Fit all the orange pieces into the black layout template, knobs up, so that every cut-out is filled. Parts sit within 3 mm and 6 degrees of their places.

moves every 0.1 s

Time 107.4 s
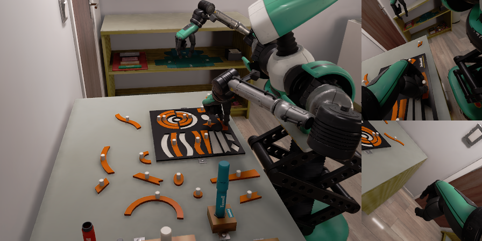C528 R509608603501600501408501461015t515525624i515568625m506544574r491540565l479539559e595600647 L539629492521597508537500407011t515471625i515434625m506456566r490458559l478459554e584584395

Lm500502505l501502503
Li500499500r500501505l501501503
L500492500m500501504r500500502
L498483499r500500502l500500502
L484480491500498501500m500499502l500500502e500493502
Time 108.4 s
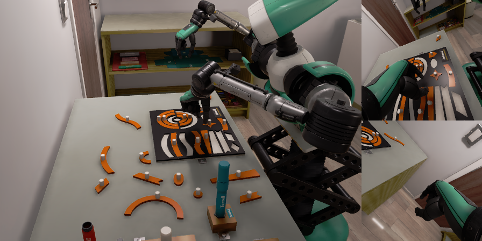C528 R509608603501600501408501461015t515525624i515568625m506544574r491540565l479539559e595600647 L518621479516598508547500412015t515474625i515432625m507457573r490460566l479461559e581581397

L447500471498492504500
L446500471498492504500e484496508
L446500471497492504500e481495510
L446499471497492504500e481495511
L447500471497492504500e478498512
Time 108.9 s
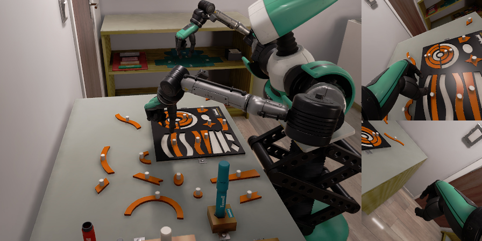C528 R509608603501600501408501461015t515525624i515568625m506544574r491540565l479539559e595600647 L491621465509599506559500419015t515474625i515432625m507457574r490460566l479461559e572579401

L447500471497492504500e477498515
L446500471497492504500e475499518
L446499471497492504500e472500521
L447499472497492504500e471502524
L449501473497492504500e470504527
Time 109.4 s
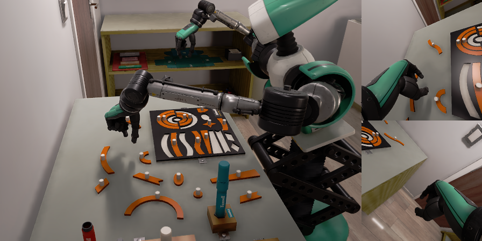C528 R509608603501600501408501461015t515525624i515568625m506544574r491540565l479539559e595600647 L464621450504600503569500428016t515474625i515432625m507457574r490460566l479461559e558579411

L455503477497493504500e472506527
L464506481497495503500e476507526
L477507488498497502500
L489507494
L497506498499499501500
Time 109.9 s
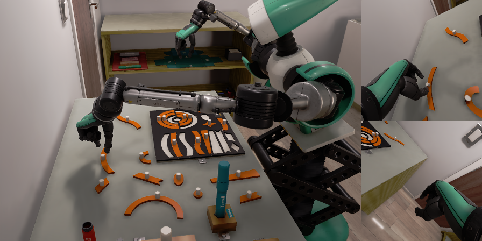C528 R509608603501600501408501461015t515525624i515568625m506544574r491540565l479539559e595600647 L449624441500600500574500433016t515474625i515432625m507457574r490460566l479461559e548582422

L499503500
L500502500
hold
hold
hold
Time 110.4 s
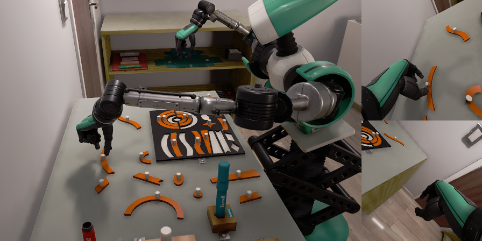C528 R509608603501600501408501461015t515525624i515568625m506544574r491540565l479539559e595600647 L448625441499600499575500434016t515474625i515432625m507457574r490460566l479461559e548583421

L500508500t500498500i500502500
L500515500t500494500i500505500
L500516500i500505500
L499510499t500495500i500505500
L500505500t500495500i500506500
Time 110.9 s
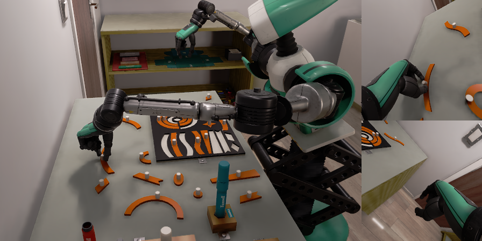C528 R509608603501600501408501461015t515525624i515568625m506544574r491540565l479539559e595600647 L448631441500600499575500434006t515468625i515437626m507457574r490460566l479461559e548585421

Lt500495500
Lt500495500i501506500
Lt500495500i501506500
Lt500497499i500504499
Lt501493497i501507497m500500498r500500498l500499499
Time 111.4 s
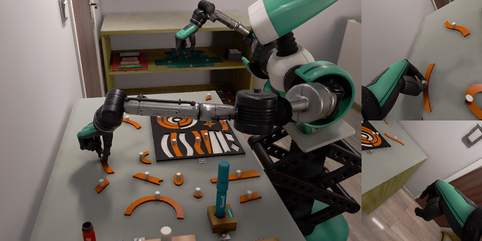C528 R509608603501600501408501461015t515525624i515568625m506544574r491540565l479539559e595600647 L448631441499600499575500434001t515465625i516442626m507456574r490460566l479461559e548585421

Lt501492497i501507497m500500497r500500497l501500497
Lt501490497i501509497m500500497l501499497
Lt501491498m500500497r500500497
Lm500500497r500500497l500500498
Lm500500497l500500498
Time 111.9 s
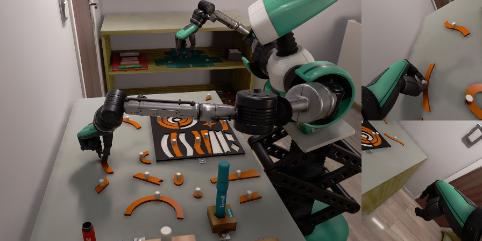C528 R509608603501600501408501461015t515525624i515568625m506544574r491540565l479539559e595600647 L448631441499600499575500434000t515464625i516442626m507456569r490460561l479460555e548585421

Lm500500497r500500497l500500498
hold
L500494500m500500497r500499498l500499498
L500485500
L509475503
L524471509500501500500m500499499r500499499e522482480
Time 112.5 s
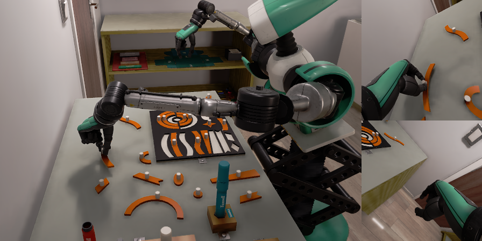C528 R509608603501600501408501461015t515525624i515568625m506544574r491540565l479539559e595600647 L450624442499600499575500433000t515464625i516442626m507456565r490459559l478459553e549583420

L540475515500503501500e532480469
L551485520501504501500e539486465
L557494523501504500500e543494465
L558499524501504500500e542498471
L557500523501504501500e539501475
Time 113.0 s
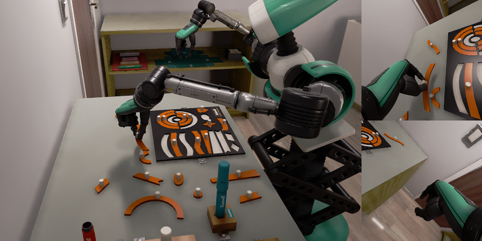C528 R509608603501600501408501461015t515525624i515568625m506544574r491540565l479539559e595600647 L475619452497600500570502429000t515464625i516442626m507455564r490458558l478459552e568577405

L554505522500504500500e536505479
L543509517500503500500e527506485
L528517511
L513518505501501499500
L505514502
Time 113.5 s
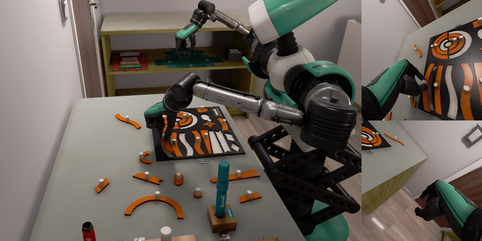C528 R509608603501600501408501461015t515525624i515568625m506544574r491540565l479539559e595600647 L491625459497600500568502427000t515464625i516442626m507455564r490458558l478459552e580580398

L501508501
L500503500
hold
hold
hold
L500501500500500499500
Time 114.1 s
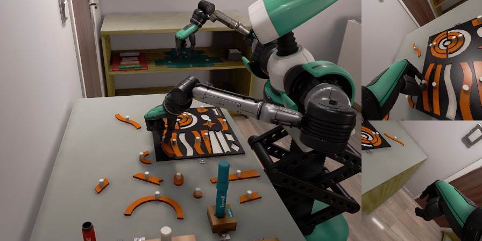C528 R509608603501600501408501461015t515525624i515568625m506544574r491540565l479539559e595600647 L491627459497600500568502426000t515464625i516442626m507455564r490458558l478459552e580581397

L499503500500500498500
L499505500500500497500
L499505500
L500504500
L501503500
